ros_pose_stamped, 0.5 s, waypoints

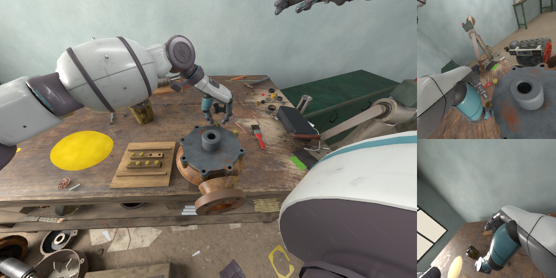R 547 -679 507, 31 87 -38, 94 -34 -2, 84, tips 21 6 153, 30 110 155, 6 110 155. L 506 -334 205, -2 -3 -100, 59 80 -3, 11, tips 21 -35 153, 23 -80 154, 9 -53 86. Base. Head -38 48. Camera 202 -49 556, 52 -42 -74, -62 -78 0
right_pose: {position: {x: 0.5468, y: -0.6791, z: 0.5070}, orientation: {x: -0.684, y: -0.472, z: -0.451, w: 0.326}}
right_gripper: {position: 0.0839}
right_thumb: {thumb_x: 0.0210, thumb_y: 0.0058, thumb_z: 0.1532}
right_index: {index_x: 0.0302, index_y: 0.1099, index_z: 0.1550}
right_middle: {middle_x: 0.0057, middle_y: 0.1102, middle_z: 0.1548}
left_pose: {position: {x: 0.5058, y: -0.3344, z: 0.2051}, orientation: {x: -0.313, y: -0.950, z: 0.017, w: 0.003}}
left_gripper: {position: 0.0114}
left_thumb: {thumb_x: 0.0211, thumb_y: -0.0351, thumb_z: 0.1534}
left_index: {index_x: 0.0234, index_y: -0.0803, index_z: 0.1545}
left_middle: {middle_x: 0.0090, middle_y: -0.0535, middle_z: 0.0858}
base: {forward: 0.0000, left: 0.0000, turn_left: 0.000}
head: {pan: -0.670, tilt: 0.837}

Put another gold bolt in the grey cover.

right_pose: {position: {x: 0.5466, y: -0.6792, z: 0.5071}, orientation: {x: -0.684, y: -0.472, z: -0.451, w: 0.325}}
right_gripper: {position: 0.0835}
right_thumb: {thumb_x: 0.0206, thumb_y: 0.0057, thumb_z: 0.1532}
right_index: {index_x: 0.0302, index_y: 0.1101, index_z: 0.1549}
right_middle: {middle_x: 0.0055, middle_y: 0.1109, middle_z: 0.1548}
left_pose: {position: {x: 0.5254, y: -0.3028, z: 0.2303}, orientation: {x: -0.313, y: -0.950, z: 0.017, w: 0.003}}
left_gripper: {position: 0.0124}
left_thumb: {thumb_x: 0.0212, thumb_y: -0.0348, thumb_z: 0.1535}
left_index: {index_x: 0.0234, index_y: -0.0797, index_z: 0.1544}
left_middle: {middle_x: 0.0080, middle_y: -0.0551, middle_z: 0.0920}
base: {forward: 0.0001, left: 0.0000, turn_left: 0.000}
